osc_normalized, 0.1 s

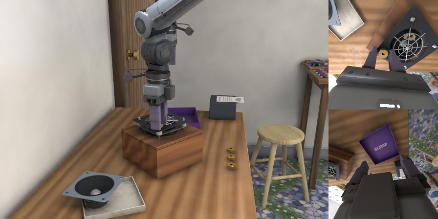R 548 -58 244, 0 0 -100, 0 -100 0, 94. L 475 344 155, 0 0 -100, -14 -99 0, 35. Base. Camera 219 1211 508, 25 -91 -33, -97 -26 -2

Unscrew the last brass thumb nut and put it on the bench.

[0.000, 0.000, 0.000, 0.000, 0.000, 0.000, -1.00, 0.000, -0.001, 0.000, 0.013, -0.002, -0.326, 0.25, 0.000, 0.000, 0.000]
